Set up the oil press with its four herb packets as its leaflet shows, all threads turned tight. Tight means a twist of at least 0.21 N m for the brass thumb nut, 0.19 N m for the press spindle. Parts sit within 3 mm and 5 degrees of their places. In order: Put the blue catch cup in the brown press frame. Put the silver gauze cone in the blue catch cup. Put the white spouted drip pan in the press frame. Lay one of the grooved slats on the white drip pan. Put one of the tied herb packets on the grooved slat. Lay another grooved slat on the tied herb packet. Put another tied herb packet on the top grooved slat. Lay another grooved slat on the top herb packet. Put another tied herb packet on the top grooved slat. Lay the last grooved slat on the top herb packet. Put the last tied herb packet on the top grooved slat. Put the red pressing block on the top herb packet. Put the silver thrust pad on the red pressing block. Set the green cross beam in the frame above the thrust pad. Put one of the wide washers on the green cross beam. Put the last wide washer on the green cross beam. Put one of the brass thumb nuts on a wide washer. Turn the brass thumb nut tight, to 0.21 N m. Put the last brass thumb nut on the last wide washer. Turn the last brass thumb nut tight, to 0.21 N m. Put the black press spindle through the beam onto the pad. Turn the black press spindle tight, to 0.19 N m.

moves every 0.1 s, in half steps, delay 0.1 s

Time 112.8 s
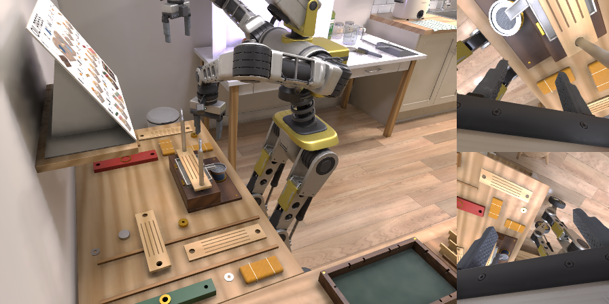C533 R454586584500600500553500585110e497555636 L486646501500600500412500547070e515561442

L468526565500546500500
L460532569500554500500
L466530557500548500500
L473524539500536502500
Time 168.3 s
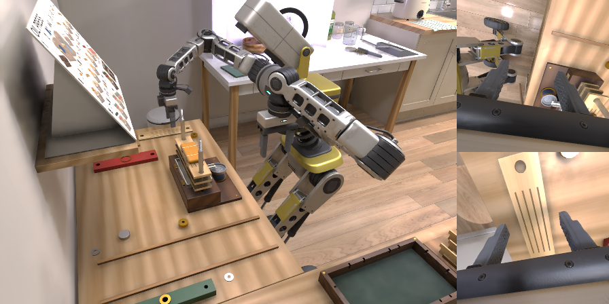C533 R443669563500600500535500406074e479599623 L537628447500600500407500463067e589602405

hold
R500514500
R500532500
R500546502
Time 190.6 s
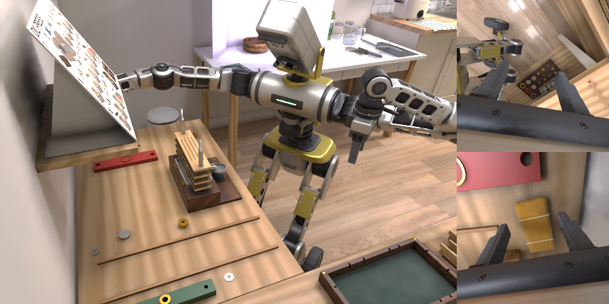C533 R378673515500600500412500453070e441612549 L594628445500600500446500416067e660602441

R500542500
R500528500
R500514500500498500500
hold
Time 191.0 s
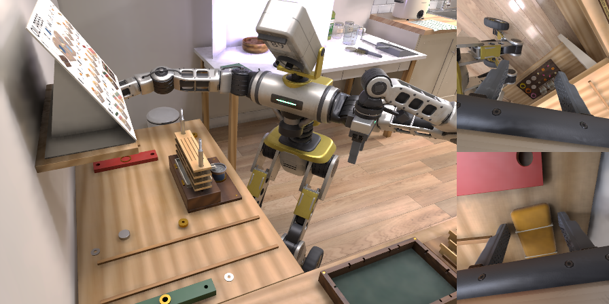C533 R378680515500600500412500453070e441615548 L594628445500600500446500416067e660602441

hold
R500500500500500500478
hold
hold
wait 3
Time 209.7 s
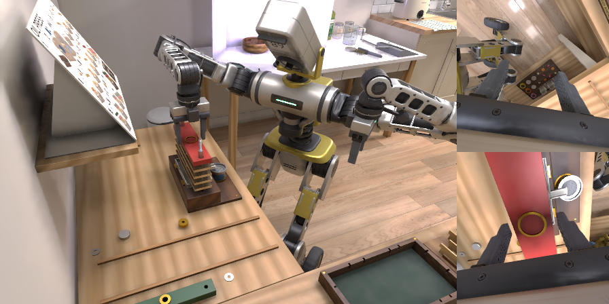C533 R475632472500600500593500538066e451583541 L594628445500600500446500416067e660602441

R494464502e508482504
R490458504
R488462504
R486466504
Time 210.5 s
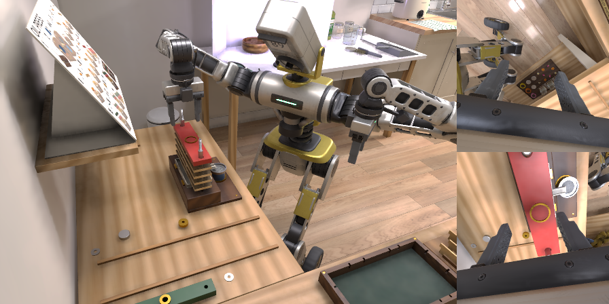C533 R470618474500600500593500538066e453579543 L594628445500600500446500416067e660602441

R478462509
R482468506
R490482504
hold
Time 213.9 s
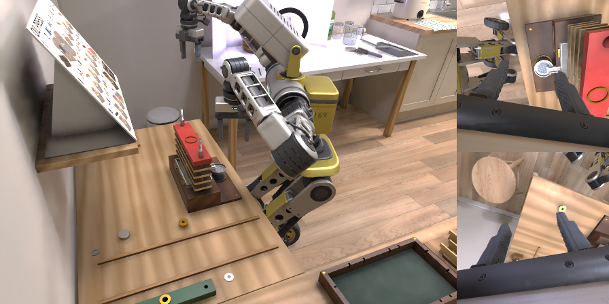C533 R464609590500600500581500442066e515577636 L508628464500600500400500500067e541602407

hold
hold
L492486490500496500483
L481472476500492502500
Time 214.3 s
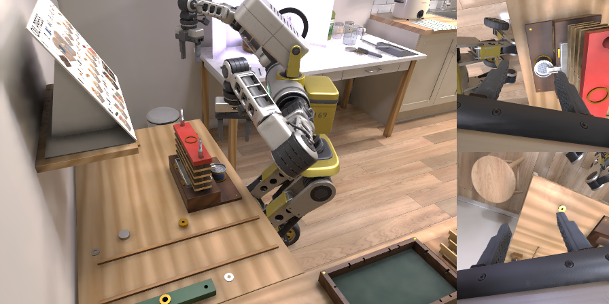C533 R464609590500600500582500443066e515577636 L507627463500600500400500499051e541602407

L473460467502488504500
L469452463502484504500e516478502
L473458467500486502500e518466506
L479468475500490502500e518470506
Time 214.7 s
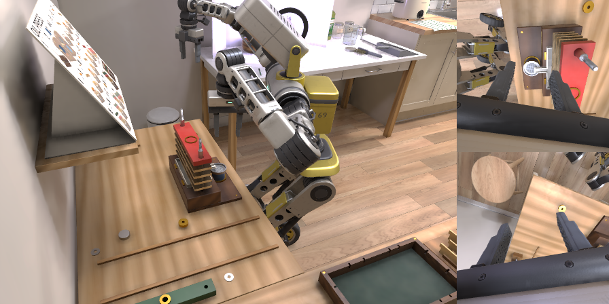C533 R464609590500600500582500443066e515577636 L501618456498600501401498489050e543598407

L475478471500488502500e514480504
L467480461502482504500e512488502
L453498447504476506500e504510496
L440524438504468506500e494532492
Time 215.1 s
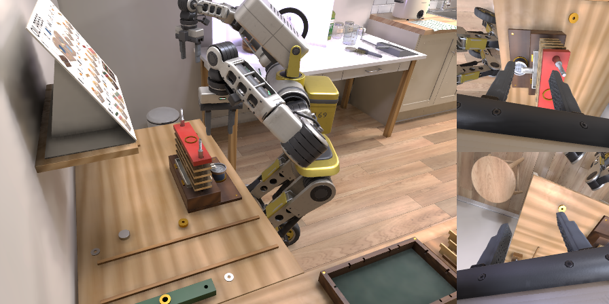C533 R464609590500600500582500443066e515577636 L494615448495600503403496476050e545596407

L438550436504466506500e492552488
L442566440504466506500
L449574447504470506500
L453576453504472506500
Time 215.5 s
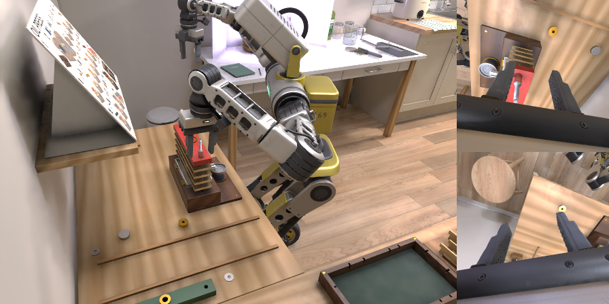C533 R464609590500600500582500442066e515577636 L482627435491599505412494453050e545606405

L463564465504478506500
L473546475502484504500
L479538481502488504500
L479538481502488502500
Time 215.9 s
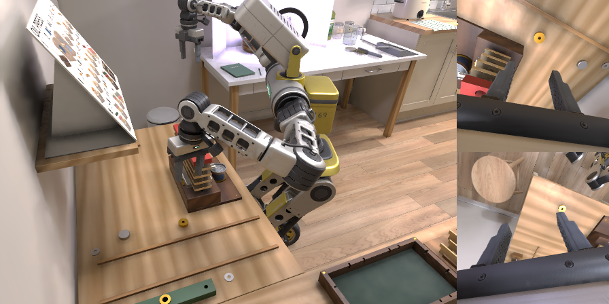C533 R464609590500600500582500442066e515577636 L475639428487599506419493441050e546610404

L471552475504484502500
L459570467504478504500
L449580461506474506500
L443580460508472506500
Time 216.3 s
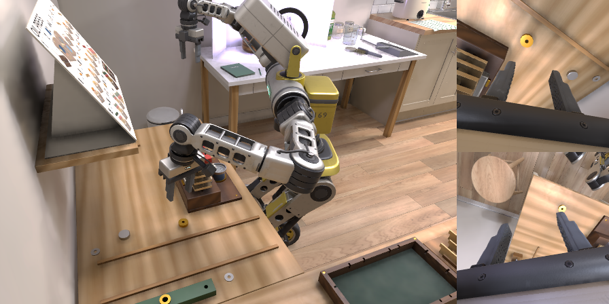C533 R464609590500600500582500442066e515577636 L469651423485599507428494431050e546612404

L437576464508472504500
L429570468508472504500
L425556476506474504500
L428538486506478504500
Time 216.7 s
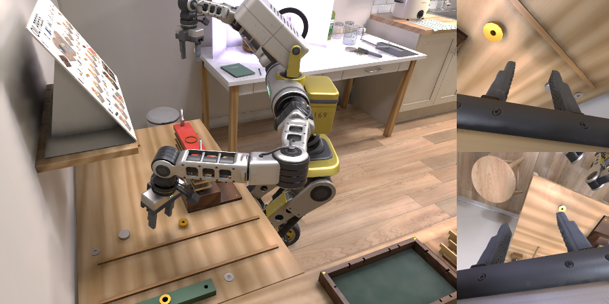C533 R464609589500600500582500442066e515577636 L453668414481598509445497416050e535609407

L442520496504484504500
L456506501502490504500
L452498505502490502500
L438498508504488502500
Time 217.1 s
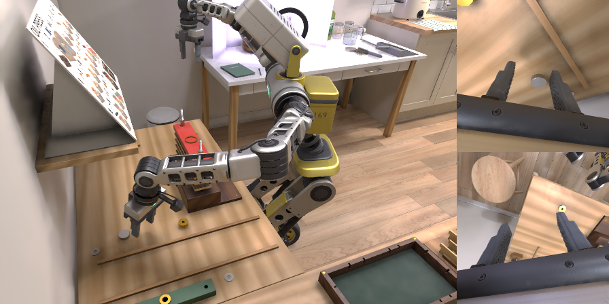C533 R464609589500600500582500442066e515577636 L441670414478597510454498411050e525607411

L438500508504488502500
L450500505502490502500
L470498503
hold
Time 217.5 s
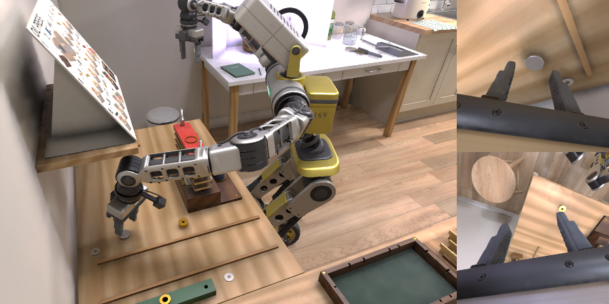C533 R464609590500600500582500442066e515577636 L431670415477597510460500408050e515607417

hold
hold
hold
hold
L496512500
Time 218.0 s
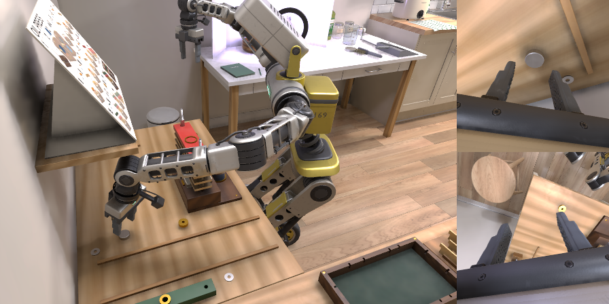C533 R464609590500600500582500442066e515577636 L431670415476597510460500408050e515607417

L492524500502500500500
L490534502
L492534502
L494528502
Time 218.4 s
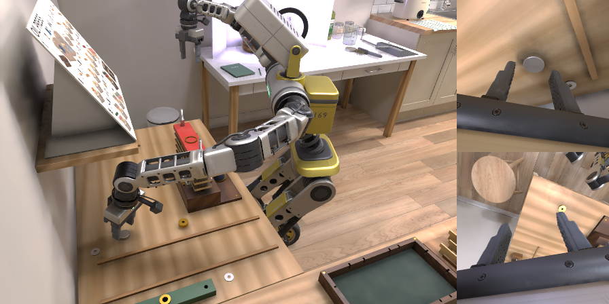C533 R464609590500600500582500442066e515577636 L429676415477597511460501408050e513609418

L496518502
hold
L498502500
L500500500500500500471
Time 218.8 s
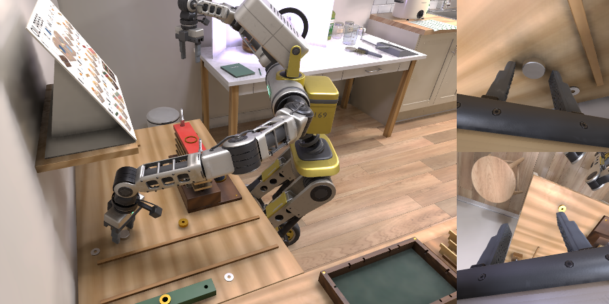C533 R464609590500600500582500442066e515577636 L428679416477597511460501408050e511610418

L500500500
hold
hold
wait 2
L508484506500502500500
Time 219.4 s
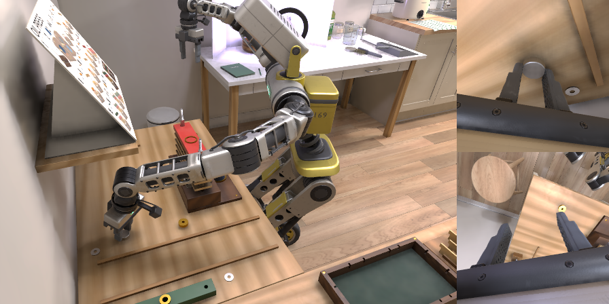C533 R464609590500600500582500442066e515577636 L428679416477597511460501408030e511611419

L518468516500506500500
L541462531498516500500
L561466544498524498500
L559478542500522498500
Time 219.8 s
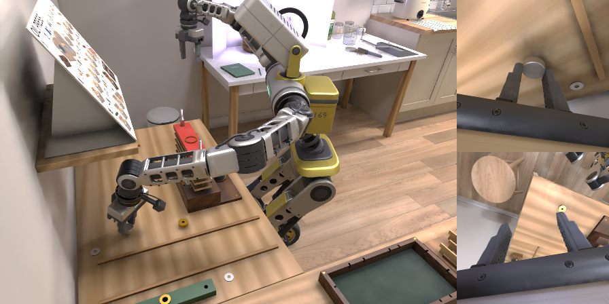C533 R464609590500600500582500442066e515577636 L433674419477597511455500411030e516608415

L545488535500518498500
L537492531500516498500
L539488531500516498500
L549472543500522500500
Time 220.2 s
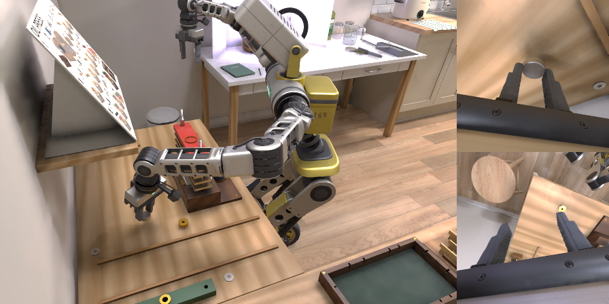C533 R464609590500600500582500442066e515577636 L443670427480597514442500418030e525607411

L555452555500530500500
L552434559500534498500
L543422555502532498500
L529420545502528500500e506478502
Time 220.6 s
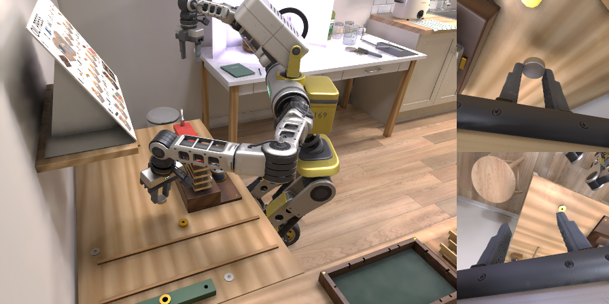C533 R464609590500600500582500442066e515577636 L455659439484597518425499434030e533607408

L519428536502522500500
L509448524500516498500
L504462518500512498500
L507452520502512500500
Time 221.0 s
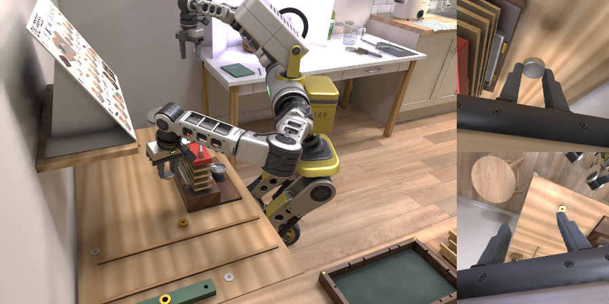C533 R464609590500600500582500442066e515577636 L459645446487597520416500446030e532603409

L511432530502516502500
L517418544500520502500
L523418553500520500500
L530432559502516500500e490466514
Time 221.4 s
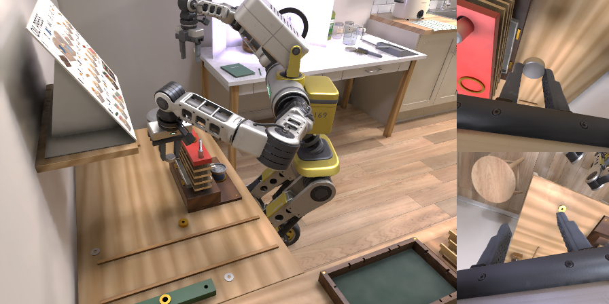C533 R464609590500600500582500442066e515577636 L462630454489597523410499457030e530597411

L532450557502510500500e496470512
L527470545500506500500
L521488533
L527498539
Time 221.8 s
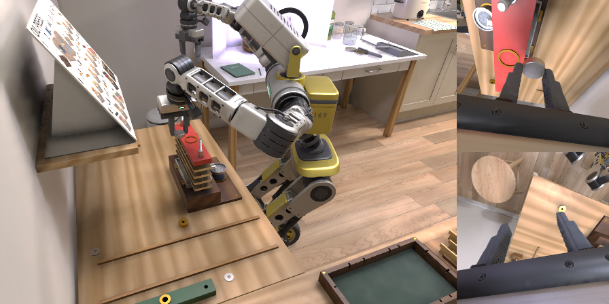C533 R464609590500600500582500442066e515578636 L468621465490597524407499463030e529592413

L533504549
L527514541
L517522526
L506518510
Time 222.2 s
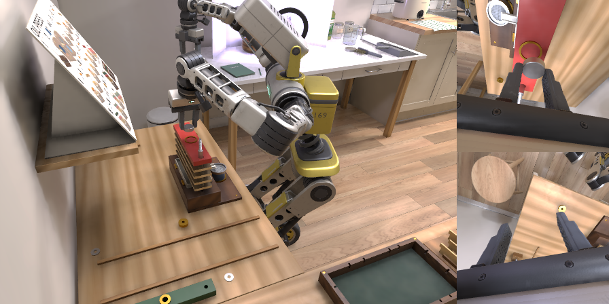C533 R464609590500600500582500442066e515577636 L473622473490597523407499463030e529592413

hold
L500500500
hold
L500502500
L500514498502500500500
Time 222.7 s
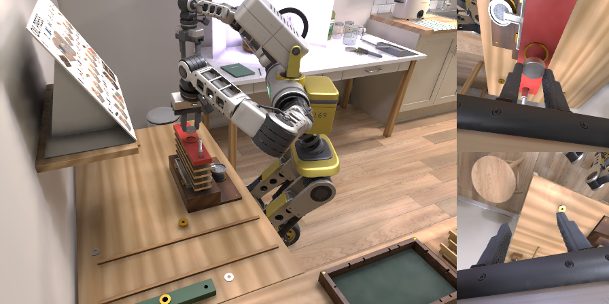C533 R464609590500600500582500442066e515578636 L474625474490597524407500463030e529593413

L498526498
L498528498
L500524500
L500518500
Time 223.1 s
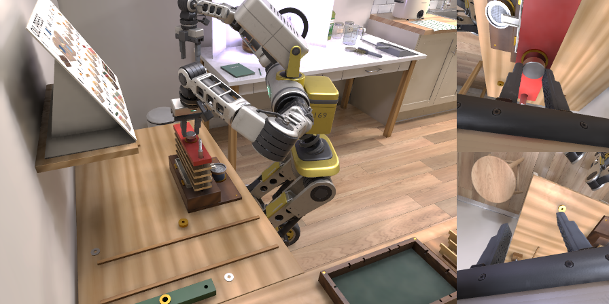C533 R464609590500600500582500442066e515578636 L474630474490596525407500463030e530595412

L500512500
L500506500
L500502500
hold
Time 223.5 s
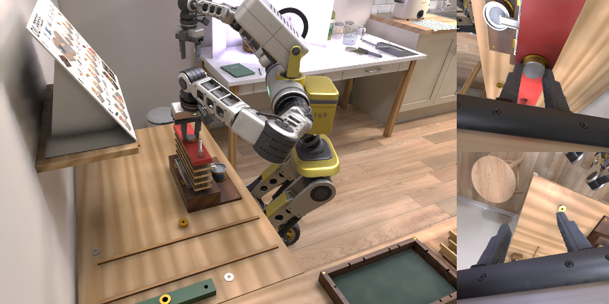C533 R464609590500600500582500442066e515578636 L474632474490596525407500463030e530596411

hold
L500500500500500500513
hold
hold
hold
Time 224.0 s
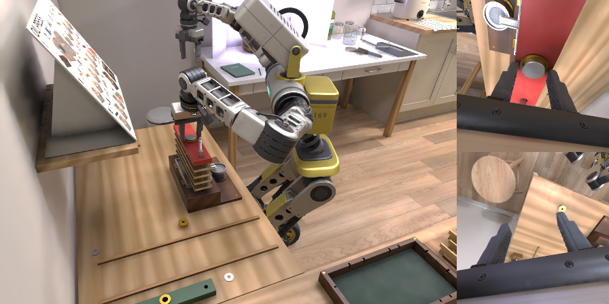C533 R464609590500600500582500442066e515578636 L474632474490596525407500463043e530596411

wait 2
L502488498
L504474492e506488502
L502466488500496500500
L499466480500492498511
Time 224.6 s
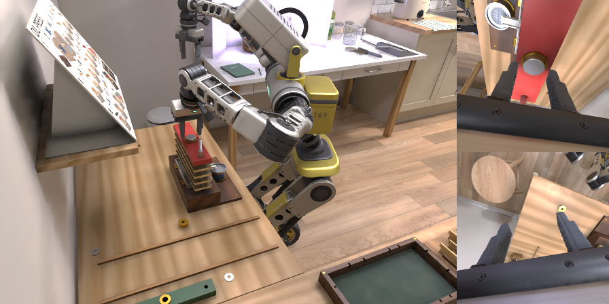C533 R464609590500600500582500442066e515577636 L474628473490596525407500463043e530595412

L499460458498482494500
L500456438498474492500
L500464440498474492500
L501476450498480494500
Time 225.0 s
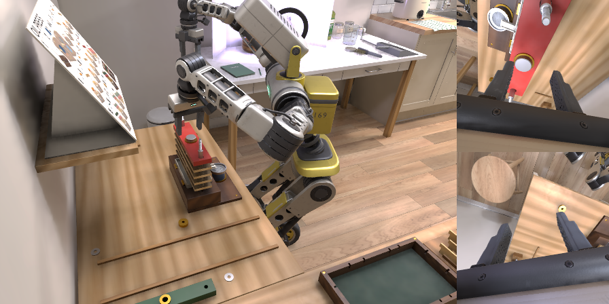C533 R464609590500600500582500442066e515577636 L474620463491597523414504450054e532594411

L499480458498482494500
L499482456498480494500
L500482436498474494500
L504484414498466492500e520506491
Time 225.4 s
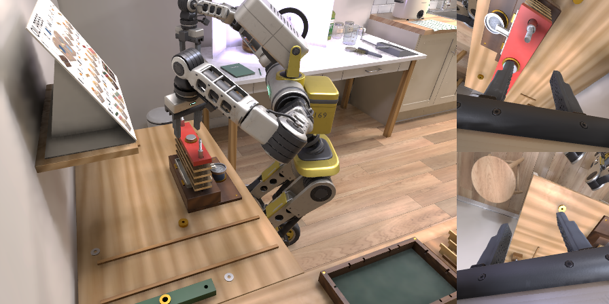C533 R464609590500600500582500442066e515577636 L474615450492598520425507435054e535595410

L505490400496462490500e522508491
L507500400496464490500e518514492
L508508414496470492500e514516492
L506510434496478494500e514512494
